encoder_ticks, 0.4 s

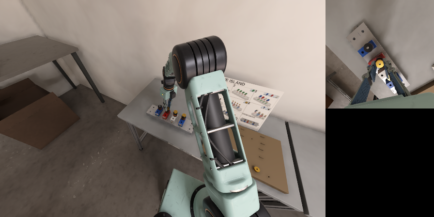R joints -46 44 -12 87 11 50 146, 475 340 97, 0 0 -100, 89 -45 0, 24. Torso joints 437. Base. Head 24 50. Camera -9 167 694, 59 26 -77, 40 -92 0
1526,2543,1906,3043,2177,2618,3712,24,437,0,0,2048,2317,2618

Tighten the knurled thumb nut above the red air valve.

1548,2539,1939,3044,2144,2616,3587,40,437,0,0,2048,2318,2618
